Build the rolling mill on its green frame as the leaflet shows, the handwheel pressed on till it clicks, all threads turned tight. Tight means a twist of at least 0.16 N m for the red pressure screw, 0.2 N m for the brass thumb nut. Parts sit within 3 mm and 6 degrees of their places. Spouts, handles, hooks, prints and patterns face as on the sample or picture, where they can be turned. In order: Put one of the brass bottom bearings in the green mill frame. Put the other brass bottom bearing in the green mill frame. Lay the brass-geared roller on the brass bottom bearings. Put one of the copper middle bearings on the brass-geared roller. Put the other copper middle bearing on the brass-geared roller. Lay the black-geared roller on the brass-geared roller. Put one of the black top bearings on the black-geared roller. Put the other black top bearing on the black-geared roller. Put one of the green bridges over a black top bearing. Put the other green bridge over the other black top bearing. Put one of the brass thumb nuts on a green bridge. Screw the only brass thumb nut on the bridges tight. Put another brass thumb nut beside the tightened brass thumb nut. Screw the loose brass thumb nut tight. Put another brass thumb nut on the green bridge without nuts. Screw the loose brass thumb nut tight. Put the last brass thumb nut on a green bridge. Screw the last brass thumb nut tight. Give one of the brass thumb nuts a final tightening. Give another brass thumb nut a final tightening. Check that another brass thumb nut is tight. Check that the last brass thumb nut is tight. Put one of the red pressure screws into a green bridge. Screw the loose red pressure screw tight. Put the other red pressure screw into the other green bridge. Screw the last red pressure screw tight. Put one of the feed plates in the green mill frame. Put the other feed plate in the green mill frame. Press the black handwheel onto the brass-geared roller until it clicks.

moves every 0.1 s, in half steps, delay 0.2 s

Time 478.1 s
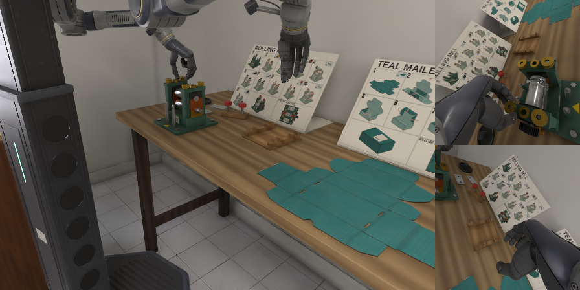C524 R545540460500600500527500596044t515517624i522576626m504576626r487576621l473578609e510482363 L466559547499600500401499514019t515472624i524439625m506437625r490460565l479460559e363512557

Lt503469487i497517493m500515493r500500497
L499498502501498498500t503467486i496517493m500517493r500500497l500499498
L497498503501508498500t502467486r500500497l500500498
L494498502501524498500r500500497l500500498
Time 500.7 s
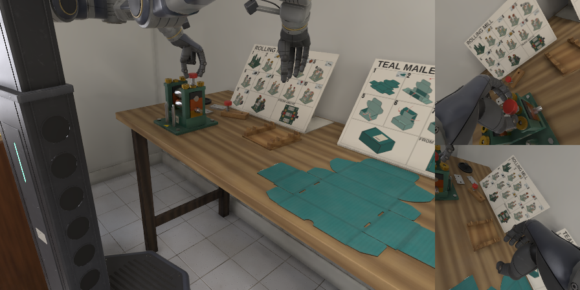C524 R545540460500600500527500596044t515517624i522576626m504576626r487576621l473578609e510482363 L478551519501600499439500421037t515479624i523427625m506427625r490460566l479460559e409501557

L496498501502408501500e583422455
L496496499502428501500e560436457
L496498499500456500500e532460474
hold
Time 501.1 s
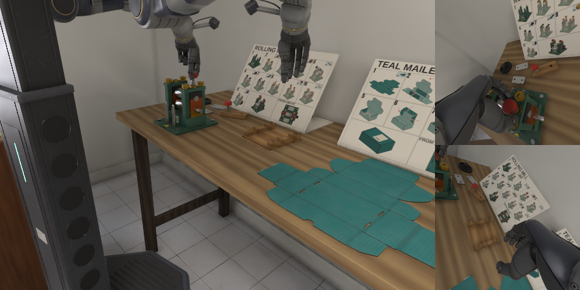C524 R545540460500600500527500596044t515517624i522576626m504576626r487576621l473578609e510482363 L478551519500600500501500400037t515479624i523427625m506427625r490460566l479460559e426487548

hold
hold
Lt500497500i500502500m500502500
Lt500495500i500504500m500505500
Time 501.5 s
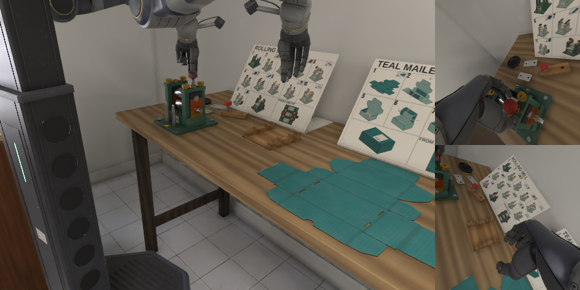C524 R545540460500600500527500596044t515517624i522576626m504576626r487576621l473578609e510482363 L478551519500600500508500400037t515479624i523427625m506427625r490460566l479460559e427485547

Lt500495500i500504500m500505500
Lt500495500i500504500m500505500
Lt500495500i500504500m500505500
Lt500501500i500504500m500500499
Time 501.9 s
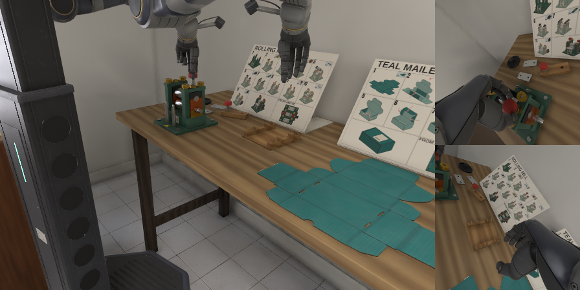C524 R545540460500600500527500596044t515517624i522576626m504576626r487576621l473578609e510482363 L478551519500600500508500400026t515474625i523432625m506432626r490460566l479460559e428485547

Lt500497499i500501500m500502499
Lt500491497i500502499m500504498r500500499l500500499
L498498499t501485496i499504498m500507498r500500497l500500497
Lt501487497i499505499
Lr500500497l501500498
L498498501500502500500r500500497l501499498
L498498501500506500500t501487497l500500498e498484499
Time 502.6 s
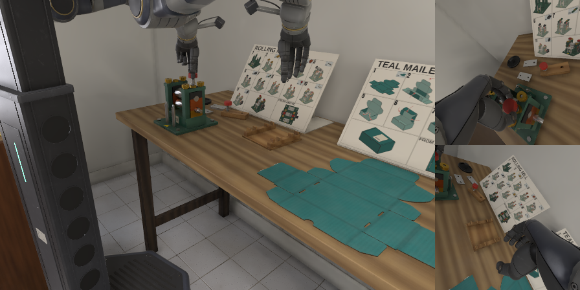C524 R545540460500600500527500596044t515517624i522576626m504576626r487576621l473578609e510482363 L478551519500600500508500400025t515473624i523433625m506433625r490460563l479460556e428485547

L498498501500518500500r500500497l500500498e493468498
L496498501500532500500i500505498l500500498
L498498501500558500500t501486496i500506498r500499497l500499498e460474520
L498498501500586500500l500499498
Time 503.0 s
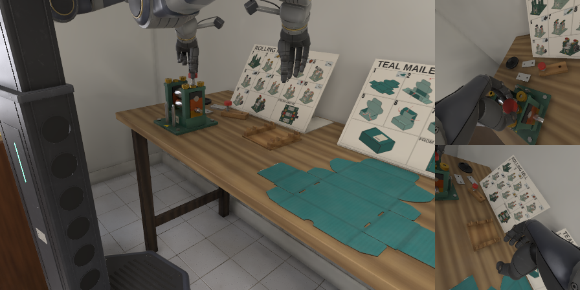C524 R545540460500600500527500596044t515517624i522576626m504576626r487576621l473578609e510482363 L478551519500600500501500400024t515473624i523433625m506433625r491460560l479460554e427482547

L496498501500600500500i499505499m500507498
L496498501499604498500r499499499l500499499
L498498501499604498500e387500535
L498498501500602500500
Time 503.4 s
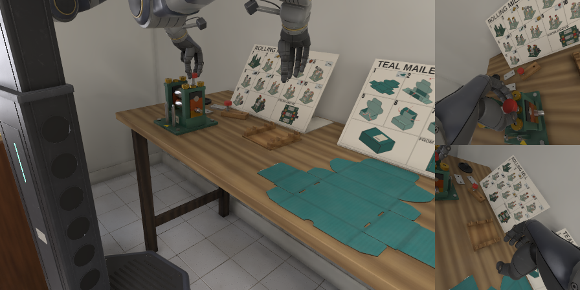C524 R545540460500600500527500596044t515517624i522576626m504576626r487576621l473578609e510482363 L478551519499600500438499421024t517473624i524434625m506434625r491459557l479459552e408478555

L498498501500592500500t499485496m500506498r500499499e412498514
L498500501498576499500
L498500501498568499500
L498498501498566499500
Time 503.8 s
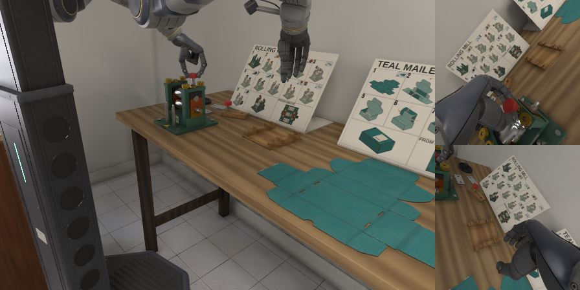C524 R545540460500600500527500596044t515517624i522576626m504576626r487576621l473578609e510482363 L478551519499600501402499482024t517473624i524434625m506434625r490458556l478458551e389477559

L498498501498564499500t498486496
L500498500499562498500
L500498500500568500500e501608512
L500498500500580500500e518632505
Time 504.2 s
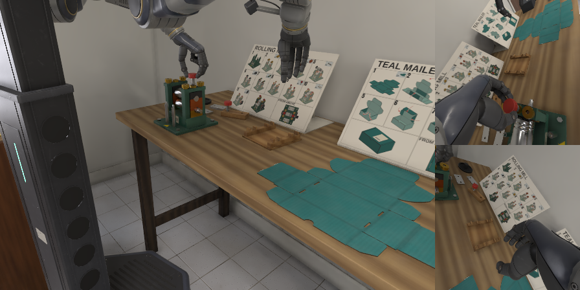C524 R545540460500600500527500596044t515517624i522576626m504576626r487576621l473578609e510482363 L478551519500600500405500530024t517473624i524434625m506434625r490458556l478458551e384485561

L500498500500590500500
L499498498500598500500
L499498498500602500500t497486497e584520488
L499498498500604500500
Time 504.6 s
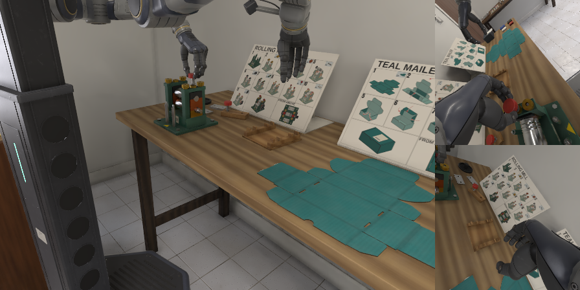C524 R545540460500600500527500596044t515517624i522576626m504576626r487576621l473578609e510482363 L478551520500600500439500579024t517473624i524433625m506434625r490458556l478458551e392505560

L499498498502606499500e601480476
L499498498501606502500
L499498498501602502500e597478461
L497498497501586502500e579472464
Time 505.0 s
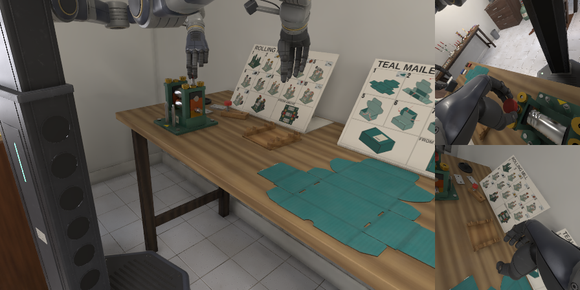C524 R545540460500600500527500596044t515517624i522576626m504576626r487576621l473578609e510482363 L478551520501600500513500599024t516472625i524433625m506433625r490458556l478458551e413503555

L497498497502566501500e554464471
L497498497502536499500
hold
Lt496487496
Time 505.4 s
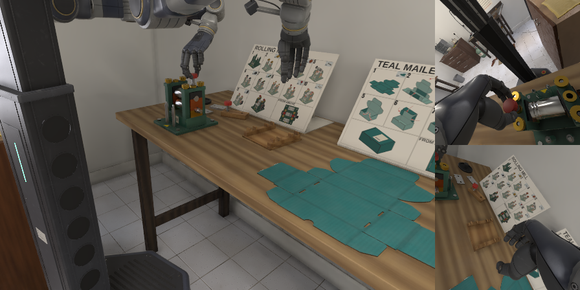C524 R545540460500600500527500596044t515517624i522576626m504576626r487576621l473578609e510482363 L478551520500600500564500577024t516472625i524433625m506433625r490458556l478458551e424498550

L497498497501502502500
hold
hold
L497498497502496499500t498490497i499504499m500505498
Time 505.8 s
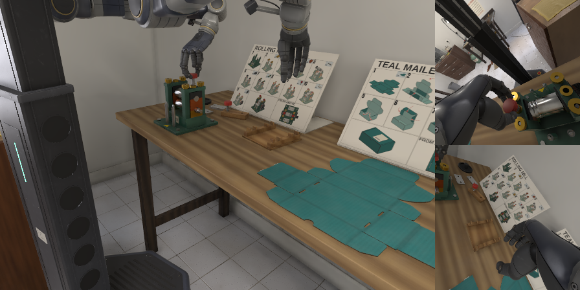C524 R545540460500600500527500596044t515517624i522576626m504576626r487576621l473578609e510482363 L478551520500600499566501575024t515472625i524433625m506433625r490458556l478458551e424498550

L497498497502490499500t499497500i500501500m500501500
L499500496502480501500t500501500i500499500m500499500e487498506
Re506504505 L499500496501464502500t500502500i500498500m500498500
L498500499500436500500t500503500i500496500m500496500e452504527
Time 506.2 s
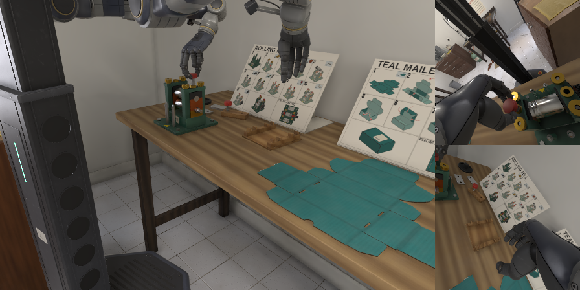C524 R545540460500600500527500596044t515517624i522576626m504576626r487576621l473578609e510482363 L478551520500600499562500579026t515474625i524433625m507432626r490458556l478458551e423498551

L496500501502410499500t500504500i500495500m500495500r500500501
L492498502500398500500t500505500i500497500r500502503l500500503e403510537
L494498500499396498500t500503500r500502506l500502505e398504530
L496498499500396500500r500501504l500501503e402492523
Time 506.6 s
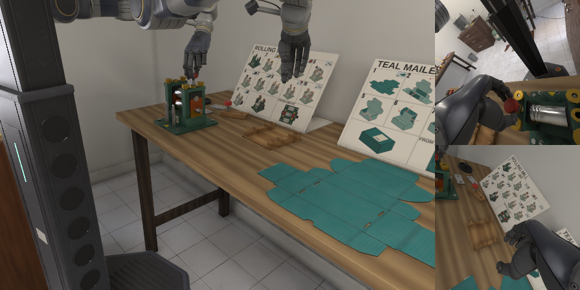C524 R545540460500600500527500596044t515517624i522576626m504576626r487576621l473578609e510483363 L478551519500600501512499599034t515478625i524428625m507428626r490458557l478458551e407499558

L498500499500398500500l501502504e413474515
L498500499500404500500r500500502
L498498499499408498500l501501503e446436499
L498500499499420498500r500500502l500500502e471408492
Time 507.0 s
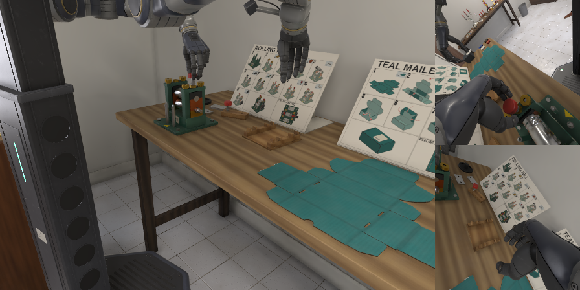C524 R545540460500600500527500596044t515517624i522576626m504576626r487576621l473578609e510483363 L478551520499600500439499579037t515480625i524428625m507427626r490459562l479460557e389494561

L498498499499434498500t500499500r500500502
L498498501500442500500r500500502
L498500499500444500500r500500502e514446485
L497498497500442500500e513490496
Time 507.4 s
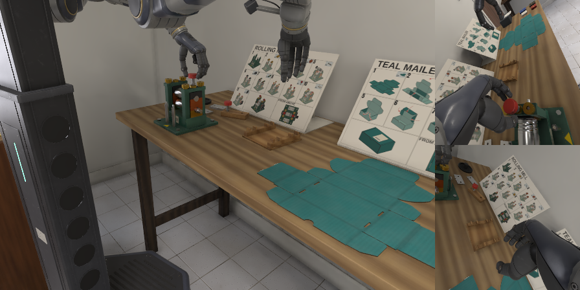C524 R545540460500600500527500596044t515517624i522576626m504576626r487576621l473578609e510483363 L478551520500600500406500534037t515479625i524428625m507427626r490460564l478461559e386474558

L498500499498440501500e513532509
L500498500499440498500e522538510
L500498500501432498500
L500498500502418499500e569508494
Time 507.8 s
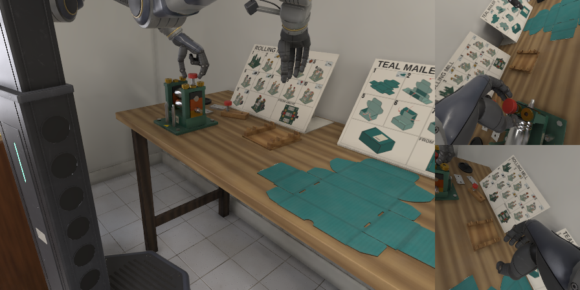C524 R545540460500600500527500596044t515517624i522576626m504576626r487576621l473578609e510483363 L478552519499600500400499492037t515479625i524428625m507427626r490460566l479461559e389477559

L500498500500406500500
L500498500500400500500e607506473
L498500499500396500500
L498500499500396500500e603516459
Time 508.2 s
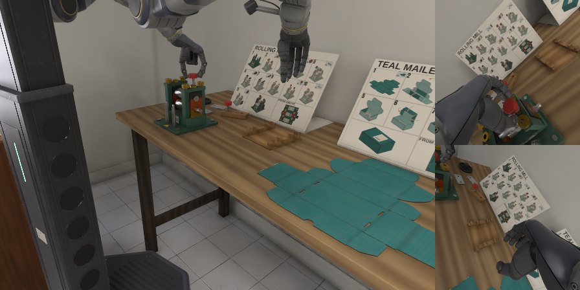C524 R545540460500600500527500596044t515517624i522576626m504576626r487576621l473578609e510483363 L478551520500600500425500434037t515479625i524428625m507427626r490460566l479461559e407479556

L496500499501402502500e587506455
L496500499501418502500e567480453
L498498499501442502500e543466462
L498496499500472500500
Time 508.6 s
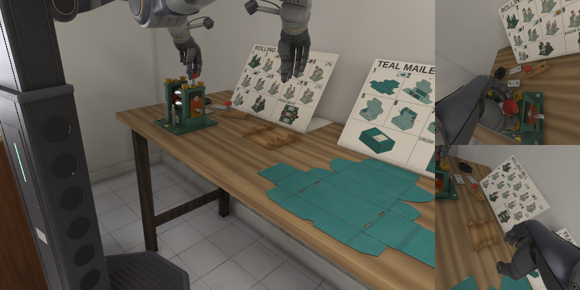C524 R545540460500600500527500596044t515517624i522576626m504576626r487576621l473578609e510483363 L478551520500600500482500402037t515479625i524428625m507427626r490460566l479461559e423481549

L496498499500492500500
hold
hold
Lt500494500i500505500m500506500
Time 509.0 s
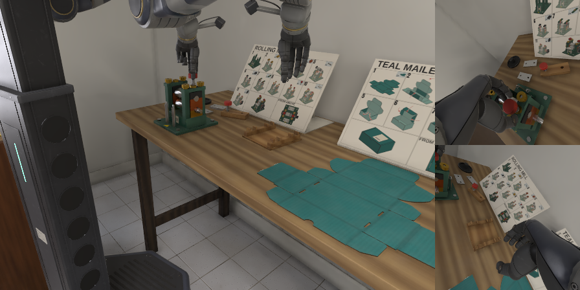C524 R545540460500600500527500596044t515517624i522576626m504576626r487576621l473578609e510482363 L478551519500600500509500400037t515479625i524428625m507427626r490460566l479461559e428477544

hold
Lt500494500i500505500m500506500
Lt500499500i500505500m500506500
Li500505500m500501499
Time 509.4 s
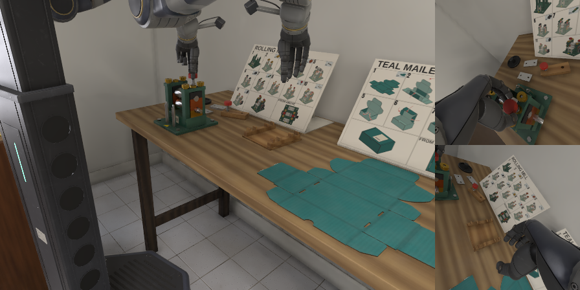C524 R545540460500600500527500596044t515517624i522576626m504576626r487576621l473578609e510483363 L478551519500600500508500400029t515475625i524431625m507431626r490460566l479461559e428477544

Lt500493498i499501499m500503498
L498500499t501487497i499502499m500505498r500500498l500500498
Lt501486497i499503499r500500497l501500497
Lt501488497r500500497
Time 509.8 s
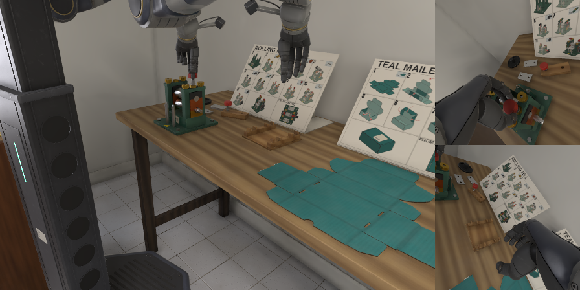C524 R545540460500600500527500596044t515517624i522576626m504576626r487576621l473578609e510483363 L478551519500600500508500400026t515474625i524434625m507433625r490460566l479461559e428477544

L496500501500504500500i499505499m499506498r500500497l501499497
L496500501500512500500r500500497
L496500501500524500500t501488497r500500497l500500498e485488506
L496500501500544500500t501487497r500500497l500500498
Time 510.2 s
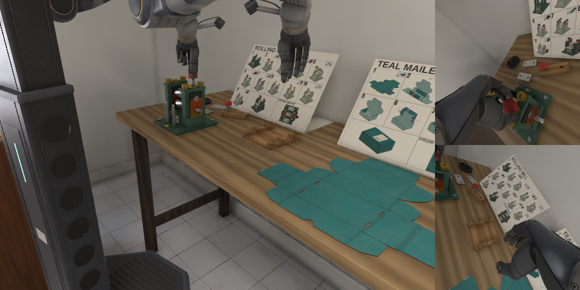C524 R545540460500600500527500596044t515517624i522576626m504576626r487576621l473578609e510483363 L478551519500600500504500400025t515473625i523434625m506433625r490460561l479460555e427476544

L496500501500572500500l500500498e449478526
L498500501499594498500t499485496i500506498m500506498r500499497l500499498
L496500501499602498500t499484496l500499498e404482541
L496500501500604500500
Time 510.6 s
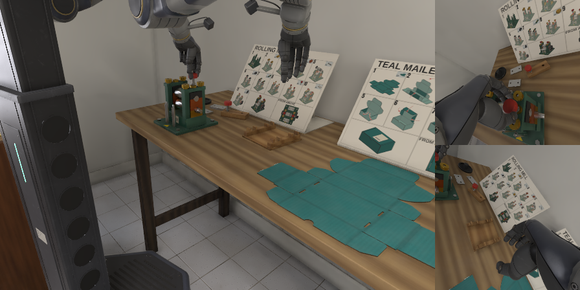C524 R545540460500600500527500596044t515517624i522576626m504576626r487576621l473578609e510483363 L478551519500600500464500407024t516473625i523434625m506434625r490460559l479460553e421473547

L498500501500606500500r499499499l500499499e395492527
L498500501500598500500
L498500501499582498500
L498500501498568499500t499485496r500498499e445520512
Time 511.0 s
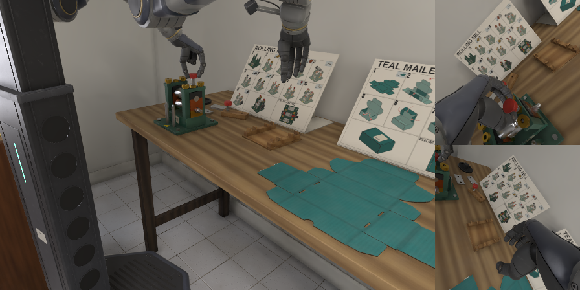C524 R545540460500600500527500596044t515517624i522576626m504576626r487576621l473578609e510483363 L478551519499600501406499467024t516473625i524434625m506434625r490458556l478458551e396470556

L498500501498564501500
L498500501499562498500
L498500501499560498500
L498500501500560500500e488560516
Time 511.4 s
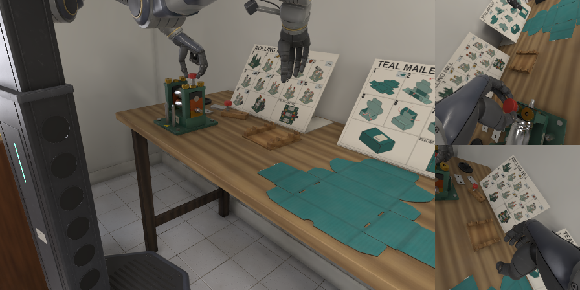C524 R545540460500600500527500596044t515517624i522576626m504576626r487576621l473578609e510483363 L478551519499600500401499516024t515473625i524434625m506433625r490457556l478458551e386474558

L500500500500564500500
L500500500500572500500
Re503500503 L500498500499580498500e531574505
L499500498500590500500
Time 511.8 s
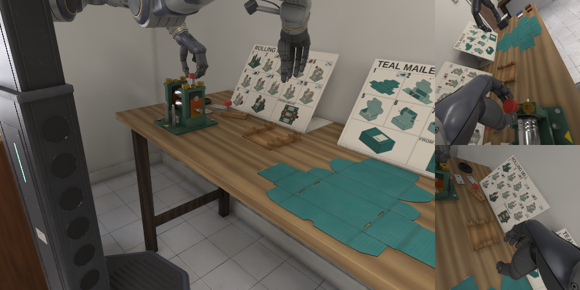C524 R545540460500600500527500596044t515517624i522576626m504576626r487576621l473578609e510483363 L478551520499600500420500560024t515473625i524434625m506433625r490457556l478458551e386489561

L499500498500600500500e577542492
L499500498500604500500t498486496i499507499m501507498
L499498498502606499500e603504476
L498498499502606499500
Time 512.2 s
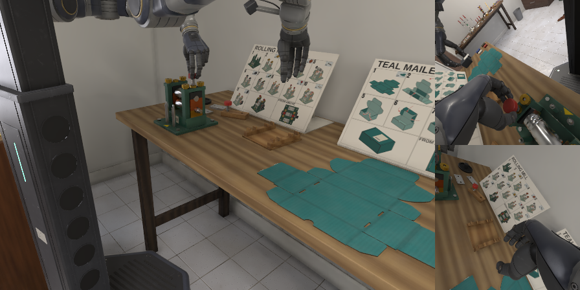C524 R545540460500600500527500596044t515517624i522576626m504576626r487576621l473578609e510483363 L478551520500600500479501598024t515473625i524434625m506433625r490457556l478458551e401499560

L498500499502604501500e599494460
L498500499502590501500
L498498499502570501500e561488467
L498498499502542501500
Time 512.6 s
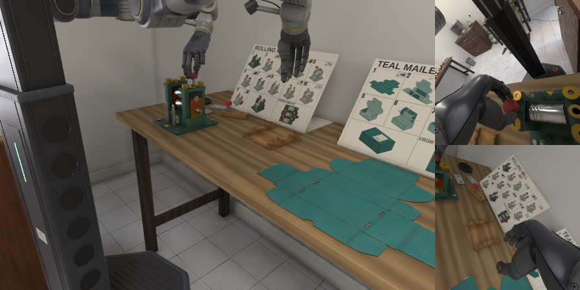C524 R545540460500600500527500596044t515517624i522576626m504576626r487576621l473578609e510482363 L478551520501600499551500586024t515473624i524434625m507433626r490457556l478458551e420498552

hold
hold
hold
hold
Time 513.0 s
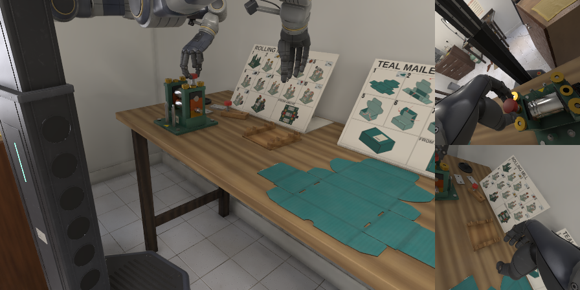C524 R545540460500600500527500596044t515517624i522576626m504576626r487576621l473578609e510482363 L478551520500600500566500575024t514473624i524434625m507433626r490457556l478458551e424497550

Le499516498
Le501530498
Lt500490497i499505498m500505498
L498498499500496500500t500497500i500501500m500501500
L498500499500490500500t500501500i500499500m500499500
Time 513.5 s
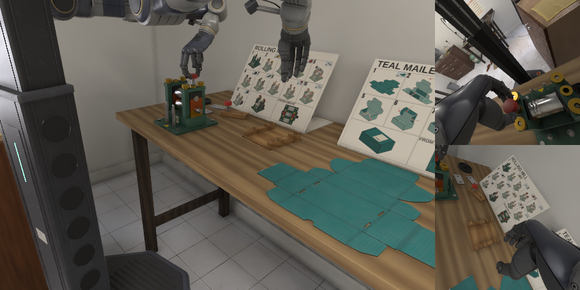C524 R545540460500600500527500596044t515517624i522576626m504576626r487576621l473578609e510483363 L478552520500600500566500576024t514473624i524434625m507433626r490457556l478458551e424501549

L498500499500478500500t500502500i500498500m500498500
L498500499500462500500t500503500i500496500m500497500e471506515
L498500499500434500500t500504500i500495500m500495500
L496500499499408498500t501504500i499496500r500501502l500501501e419516537
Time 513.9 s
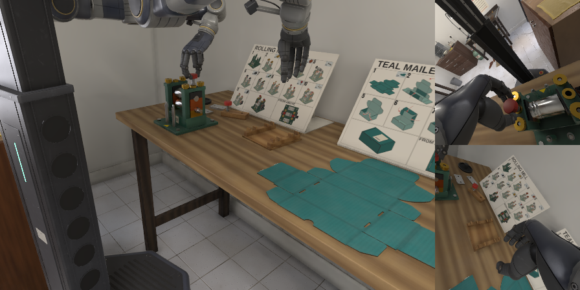C524 R545540460500600500527500596044t515517624i522576626m504576626r487576621l473578609e510482363 L478552519500600500556500583028t514475625i525432625m507431626r490457556l478458551e421502551

L494500502499398498500r500502506l501502505
L496498501500396500500r500502504l500502504
L498498499500396500500r500502506l500500504
L498498499499398498500r500501505l500501504
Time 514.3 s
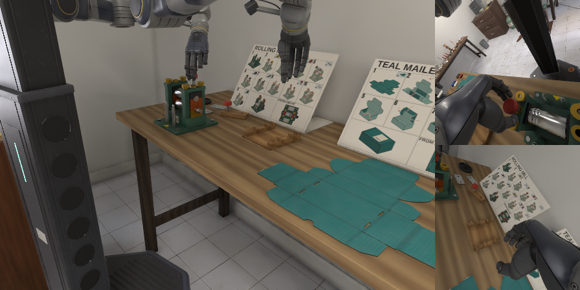C524 R545540460500600500527500596044t515517624i522576626m504576626r487576621l473578609e510483363 L478552520500600500491500600037t515479625i524427625m507427626r490458560l479460554e402506559

L498498499499404498500l501501504e424480510
L498498499500408500500r500500502
L498498499500414500500r500500501
L498500499499422498500
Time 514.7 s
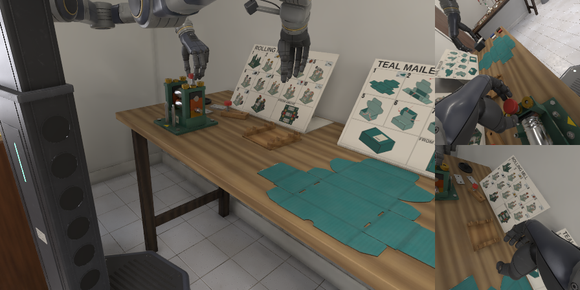C524 R545540460500600500527500596044t515517624i522576626m504576626r487576621l473578609e510483363 L478552520500600501425499566037t515479625i524427625m507427626r490460565l479461559e385502561

L498500499498426499500e496472501
L498500499498426501500
L498500499500424500500
L498498499500422500500
